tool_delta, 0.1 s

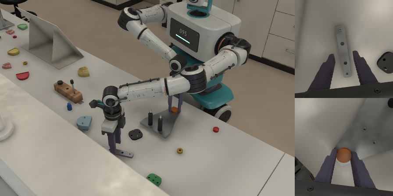R 140 931 1082, 0 100 -1, -100 0 -6, 34. L -124 919 832, 0 100 -1, 27 1 96, 44. Base. Camera 966, 1 62 78, 100 -1 0

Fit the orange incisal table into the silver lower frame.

R500500500500500500466 L500500504 B500500500
